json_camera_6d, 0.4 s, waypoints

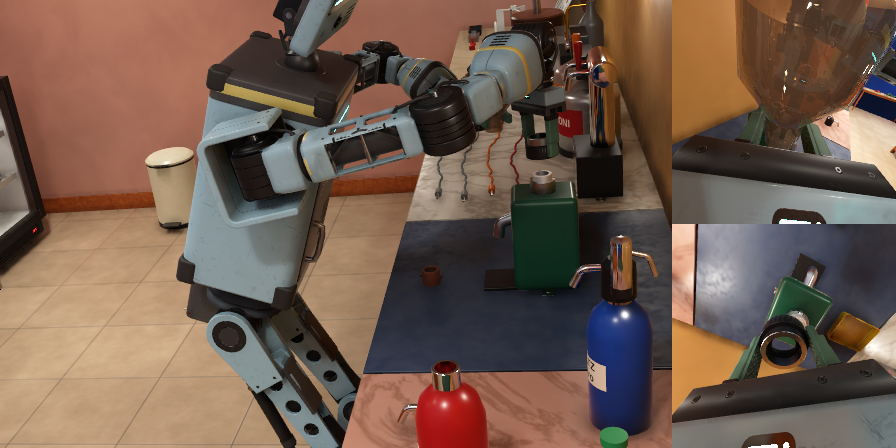R 401 -149 1778, 15 94 32, -43 -22 88, 59. L 343 -223 1953, 31 33 -89, -94 21 -25, 44. Base. Camera 889, -13 -92 -38
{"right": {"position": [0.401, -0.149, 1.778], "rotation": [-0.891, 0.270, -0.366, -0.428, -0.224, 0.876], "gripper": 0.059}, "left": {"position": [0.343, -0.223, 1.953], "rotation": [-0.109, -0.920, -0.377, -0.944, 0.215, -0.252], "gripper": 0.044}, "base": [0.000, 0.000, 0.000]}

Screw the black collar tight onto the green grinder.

{"right": {"position": [0.408, -0.124, 1.810], "rotation": [-0.835, 0.307, -0.456, -0.523, -0.188, 0.831], "gripper": 0.049}, "left": {"position": [0.343, -0.223, 1.952], "rotation": [-0.109, -0.920, -0.377, -0.944, 0.215, -0.251], "gripper": 0.039}, "base": [0.000, 0.000, 0.000]}
